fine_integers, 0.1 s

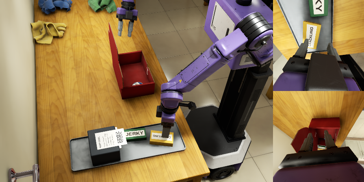R 553 -172 159, 23 42 -88, -97 0 -25, 40. L 492 354 54, 3 -1 -100, -34 -94 0, 67. Base. Camera 772 1020 1028, -16 -67 -73, -97 23 0
55272,-17169,15906,-19238,18257,1690,3981,49244,35395,5381,30908,-5427,474,6652,0,0,0

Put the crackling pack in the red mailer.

55251,-17173,15915,-19234,18252,1689,3981,50689,36952,5372,30900,-5425,611,7152,-3,0,1
